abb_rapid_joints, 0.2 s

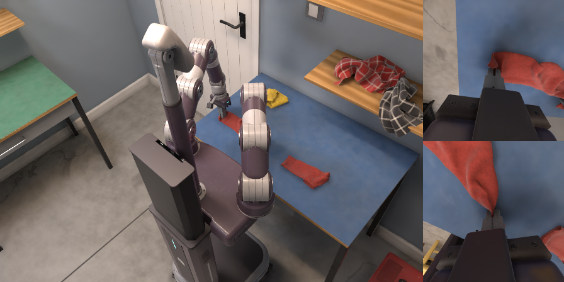R joints -42 39 28 89 0 24 -8, 361 82 775, 0 0 -100, 76 -65 0, 5. L joints 24 49 3 109 8 20 -30, 419 334 785, 1 -5 -100, 3 -100 5, 4. Torso joints 655. Base. Camera -427 -601 2066, 41 51 -76, 71 -70 -9
T_ROB_R: MoveAbsJ [-42.0,39.2,27.8,88.6,0.0,24.4,-7.6], vmax, fine, tool0;
T_ROB_R: g_MoveTo 5.0;
T_ROB_L: MoveAbsJ [23.7,49.0,2.9,108.7,8.5,20.4,-29.7], vmax, fine, tool0;
T_ROB_L: g_MoveTo 3.9;
Set_torso [655.3];
Set_base [0.0,0.0,0.0];

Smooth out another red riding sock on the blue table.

T_ROB_R: MoveAbsJ [-42.1,38.9,28.0,89.0,0.0,24.1,-7.5], vmax, fine, tool0;
T_ROB_R: g_MoveTo 0.0;
T_ROB_L: MoveAbsJ [23.6,49.0,2.9,108.8,8.3,20.3,-29.6], vmax, fine, tool0;
T_ROB_L: g_MoveTo 1.8;
